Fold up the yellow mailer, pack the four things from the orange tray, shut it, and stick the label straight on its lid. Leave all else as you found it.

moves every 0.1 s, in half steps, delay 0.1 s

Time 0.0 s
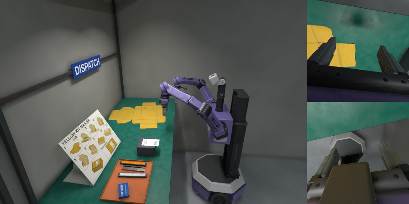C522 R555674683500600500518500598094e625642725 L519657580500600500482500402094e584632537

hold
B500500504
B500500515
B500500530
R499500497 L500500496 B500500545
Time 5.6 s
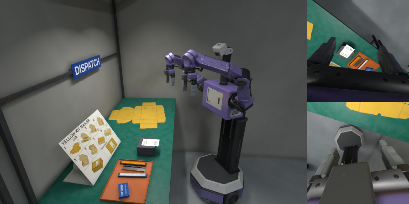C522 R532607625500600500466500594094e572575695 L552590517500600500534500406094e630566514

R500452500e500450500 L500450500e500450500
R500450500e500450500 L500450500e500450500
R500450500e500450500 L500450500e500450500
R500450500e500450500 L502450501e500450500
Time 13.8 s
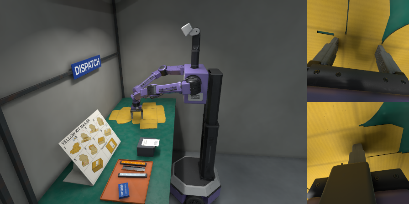C522 R455693679500600500500500600000e522598707 L455693628500600500400500501084e495603562

R508508431498510499500e484500475 L492508432498508499500e489494444
R509508425498510499500e485504473 L490508426498510499500e492496436
R511508422498510499500e484504471 L488508425498510499500
R510508423498510499500e485500469 L489508424498510499500
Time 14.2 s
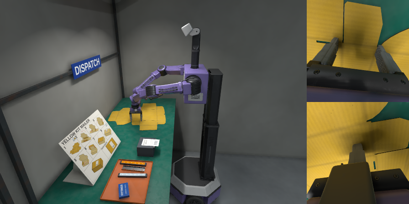C522 R456693668500600500505500600000e519597704 L453693616500600500400500506084e493601551

R497502501500500500510 L502502522500496500500
R497500501500500500505
hold
hold
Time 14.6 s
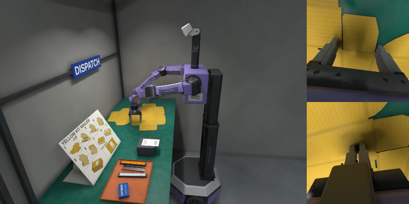C522 R456693668500600500505500600000e519597704 L453693613500600500400500507083e493600550

L502502533502496501500
R499494502 L504494534
R499482502 L504482530
R497472521500496500500 L500472521500494500500
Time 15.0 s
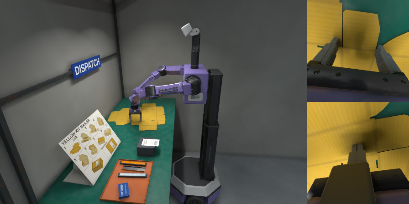C522 R456693668500600500505500600000e519596704 L453693617500600501400500506084e493600553

R490474552500488500500 L505472549500488500500
R484480583500482500500 L509488562500484500500e509508555
R482488604500480500500 L507512549e510522544
R486494602500482500500 L502530522
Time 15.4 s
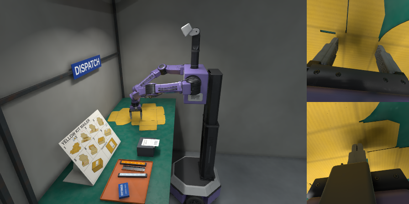C522 R454688678500600500497500600000e522595709 L454689625500600500400500499084e494600561

R490500581 L500530504
R495502559e514510517 L499524497
R500504550e512514516 L499518497
R499508552 L500518496
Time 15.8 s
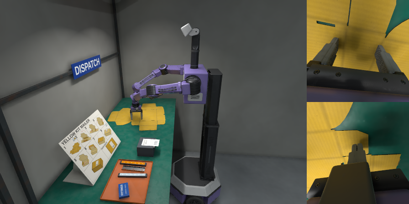C522 R452688693500600500491500600000e525597713 L454693627500600501400500498084e495603563

R498512554
R497508544
R497504526
hold
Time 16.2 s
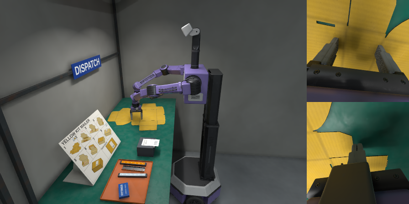C522 R453689701500600500491500600000e527598715 L454694627500600501400500498084e495603563

hold
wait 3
R496502498
R494502499
hold
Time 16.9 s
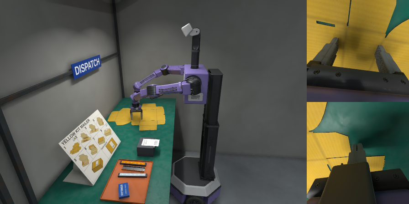C522 R453690702500600500491500600000e527598714 L454694627500600501400500498084e495603563

hold
hold
R497522496 L501520498
R497538494 L500520500
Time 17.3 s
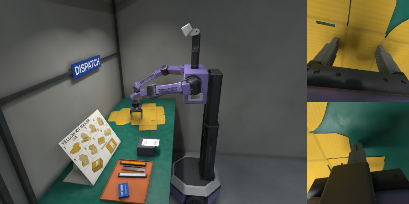C522 R452690702500600500491500600000e527598714 L454694627500600501400500498084e495603563

R497538489 L501522503
R496520486 L500522504
R496506486
R496506486
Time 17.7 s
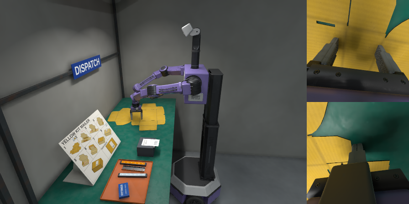C522 R452694700500600501491499600000e525601712 L454694627500600500400500498084e495604564

hold
hold
hold
R497500494
R496494491497498501500
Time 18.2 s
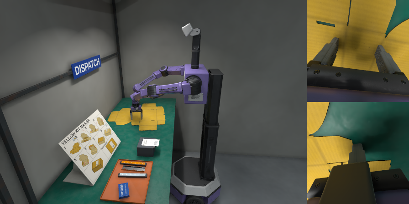C522 R452694700500600501491499600000e525600712 L454694627500600500400500498084e495603564

R496488491497498514500
R496484491495498529500e542480553
R497480489493500542500
R496476486491502545500
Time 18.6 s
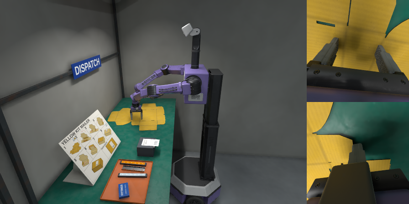C522 R452692699488599501491498600000e528598716 L454694627500600500400500498084e495603564

R496474482492508544500
R496472477494512540500
R498470474496518528500
R501468473497520514500
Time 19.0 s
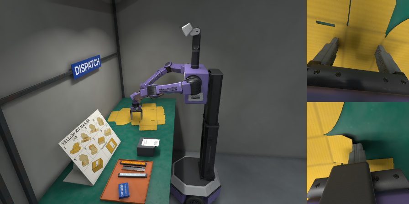C522 R452685697460591501499498600000e539593726 L454694627500600500400500498084e495603564

R501468469497516505500
R501472464
R499476456497502496500e490490492
R498482449498500492500e483492486
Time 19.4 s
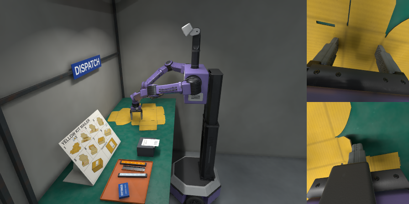C522 R452679691457590504507499600000e539589726 L454694627500600500400500498084e495603564

R497490439499500490500e475498479
R496500432499500490500e464496469
R497516430499500486500e458500461
R496526432499500481500e448504449
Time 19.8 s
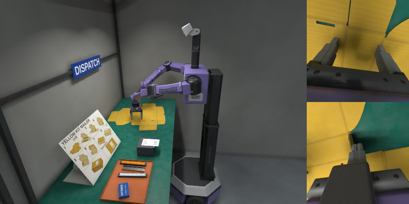C522 R453678679463593503507500600000e533589721 L454694627500600500400500498084e495603564

R495540438499500477500e449518447
R496550445497500476500e451528444
R495562459496500477500
R496566470497500480500
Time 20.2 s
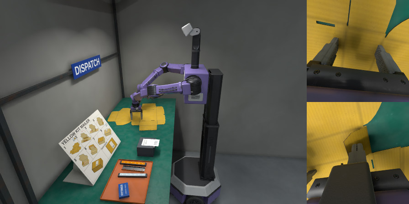C522 R452684670476597502507499600000e526591714 L454694627500600500400500498084e495603564

R495548484498500487500
R496520495499498493500 L501518503
R496486507498484495500 L503494504
R501464510498470492500 L511470501501500498500
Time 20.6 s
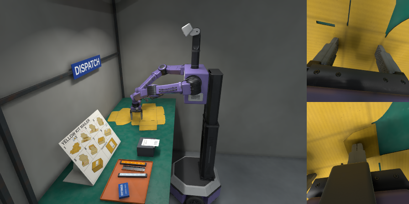C522 R452691667484599501504500600000e522596708 L454693627500600500400500498084e495603563

R533454498489470487500e522486535 L547456489502502496500
R572460476480476482500e532490545 L589456475501502494500e485444432
R587484454470480484500e537506545 L623472476501502494500e486452438
R579506443466478488500e531520535 L632484488499502493500e493464459
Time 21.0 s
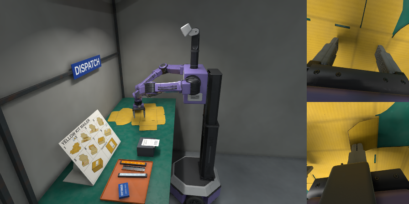C522 R459684665492599491489508599000e525594713 L464687625502600501400502499084e493596557

R564524437463476493500e528534529 L631496503500502491500e496472482
R556532439464476494500e523540520 L629500509499500490500e502478496
R536536458474484497500e513538509 L632502513500500491500e499482511
R520538479e502530496 L636500513499500493500e504484518
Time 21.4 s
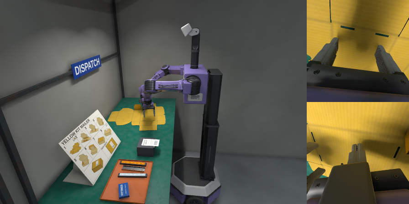C522 R472689653500594467475532591000e531600718 L490686625507600501400507499084e493589552

R506534494e498522495 L636502515499500493500e503488529
R503528499 L633504520499498493500e505492537
R502524501 L628506529499494493500e507498549
R508528502 L627510539499492493500e512504566
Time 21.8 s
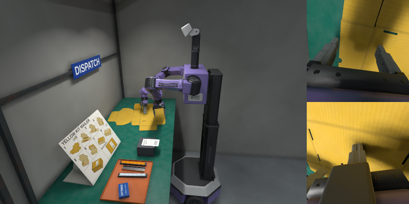C522 R472693652500594466474533591000e531603718 L515686628510599501401510498084e494587559

R508528502 L623510547499490493500e515508572
L614512546501490494500e521512575
L576508532500492496500
L535504515
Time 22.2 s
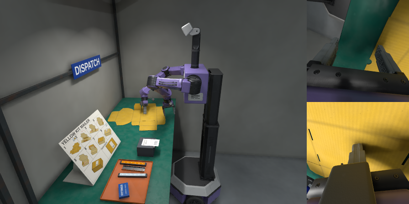C522 R472693652499594465474533591000e531603718 L536688636513599502401513492084e497589572

L505500503501498498500
hold
hold
L492518502
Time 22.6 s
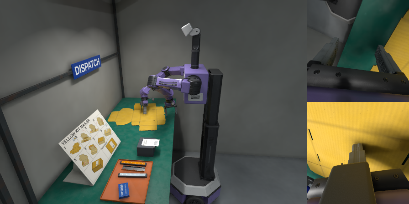C522 R472693652499594465474533591000e531603718 L537688636514599502401514491084e497589572

L487532502
L484532500
L482516499
L482504499
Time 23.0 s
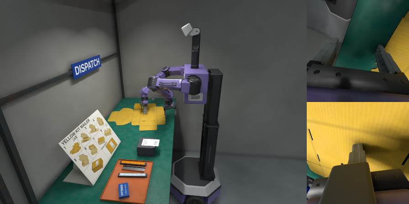C522 R472693652499594465474533591000e531603718 L535692636514599502401514491083e497591572

L481504501
hold
hold
L488504500500502500500
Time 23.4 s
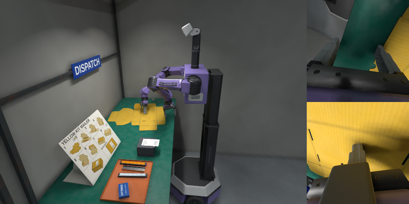C522 R472693652499594465474533591000e531603718 L534692636514599502402514490083e497591572

hold
hold
L487498502
L486492501502500501500
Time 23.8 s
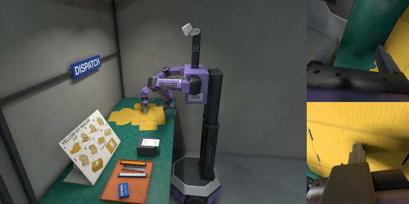C522 R472693652499594465474533591000e531603718 L534692636515599502401515491083e497591572

L485488503515498506500e490488472
L483486502529496514500e486480458
L483484502540498519500e485478448
R509528500502498496500 L479480500541502520500e488484448
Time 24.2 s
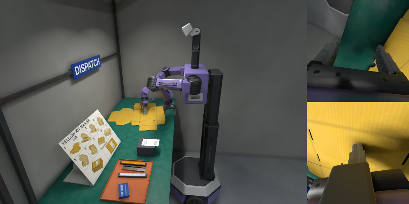C522 R472693653499594465474533591000e531603718 L534690636509598516401511492082e495589566

L479480497540508519500e489498441
L477474496535512519500
L475468496524514515500
L471462495510514508500
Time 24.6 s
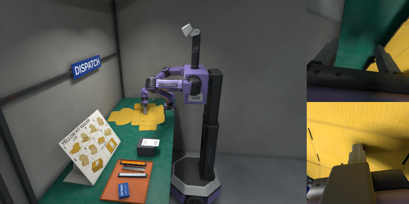C522 R472693653499594466474533591000e531603718 L532686635502593537400502501083e493589556

L468462496497512505500
L463466496492508507500
L459470496487504507500
L456474497484500505500
